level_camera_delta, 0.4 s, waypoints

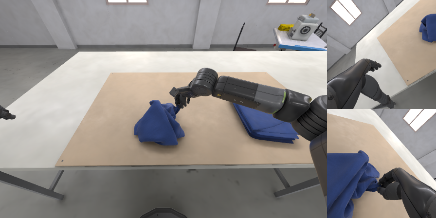R 85 416 441, 0 100 0, -35 0 93, 0, tips 18 47 123, 23 61 126, 6 43 124, -12 47 122, -28 49 109. L -456 268 183, 0 100 0, 0 0 -100, 96, tips 15 12 123, 21 -106 124, 4 -106 125, -13 -107 122, -28 -104 102. Base. Head 0 38. Camera 499, 0 70 71, 100 0 0

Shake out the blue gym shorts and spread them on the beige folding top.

R501496500500501500501t502527485i497481492m498495497l500501500 L500500500 B500500500
